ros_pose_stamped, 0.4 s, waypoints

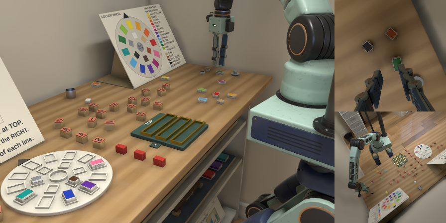R 523 -357 62, 0 1 -100, -5 -100 -1, 33. Base. Camera -229 817 435, 61 -69 -40, -75 -66 0
pose: {position: {x: 0.5233, y: -0.3567, z: 0.0616}, orientation: {x: -1.000, y: 0.023, z: 0.000, w: 0.003}}
gripper: {position: 0.0332}
base: {forward: 0.0000, left: 0.0000, turn_left: 0.000}

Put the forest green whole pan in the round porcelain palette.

pose: {position: {x: 0.5278, y: -0.3768, z: 0.0276}, orientation: {x: -0.999, y: 0.039, z: -0.002, w: 0.000}}
base: {forward: 0.0003, left: 0.0001, turn_left: 0.000}
